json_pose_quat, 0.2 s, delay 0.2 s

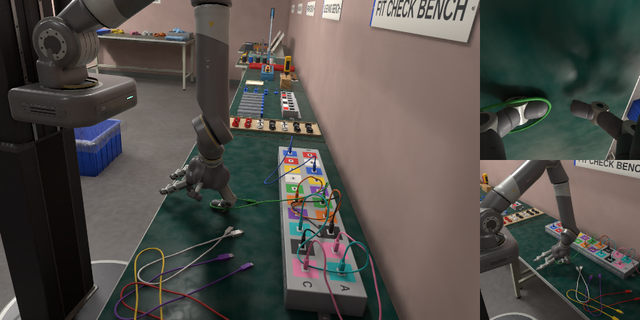R 412 54 760, -16 36 -92, -97 9 20, 29, tips 0 -29 157, 30 122 159, 0 24 160, -30 124 157. Base. Camera 689 -799 1280, -20 90 -39, 97 24 6
{"arm": {"position": [0.412, 0.054, 0.760], "rotation": [0.059, -0.645, 0.738, 0.190], "gripper": 0.029, "thumb": [0.000, -0.029, 0.157], "index": [0.030, 0.122, 0.159], "middle": [0.000, 0.024, 0.160], "ring": [-0.030, 0.124, 0.157]}, "base": [0.000, 0.000, 0.000]}

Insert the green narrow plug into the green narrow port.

{"arm": {"position": [0.414, 0.050, 0.786], "rotation": [0.059, -0.645, 0.738, 0.191], "gripper": 0.027, "thumb": [0.000, -0.026, 0.158], "index": [0.030, 0.125, 0.156], "middle": [0.000, 0.025, 0.160], "ring": [-0.030, 0.125, 0.157]}}
